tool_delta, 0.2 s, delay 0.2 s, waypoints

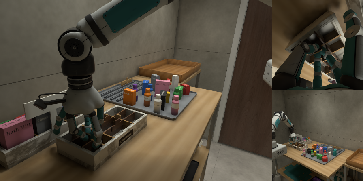R -125 297 464, 4 100 8, 51 -9 86, 2, tips 0 -7 146, 89 -29 145, 6 8 148, -6 8 148, -43 -14 147. Base. Camera 354, 1 32 95, 100 -5 0

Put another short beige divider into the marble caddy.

R500500501501501500510t500492500i500500500m503505501r497505501l500500500 B500500500
